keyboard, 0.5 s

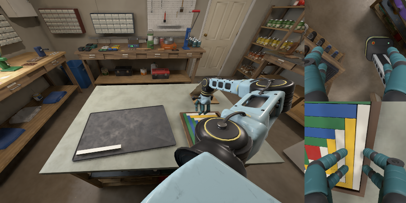R 348 541 494, 1 98 -18, -10 18 98, 27, tips 19 -21 131, 19 22 131, -19 21 131, -19 -22 131. L -530 309 -154, 0 100 0, 68 0 73, 112, tips 19 66 131, 19 -66 131, -19 -66 131, -19 66 131. Base. Head -47 42. Camera 613, 0 67 74, 100 0 0

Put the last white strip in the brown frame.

R> a109 r2 s42 i2 q30 j5
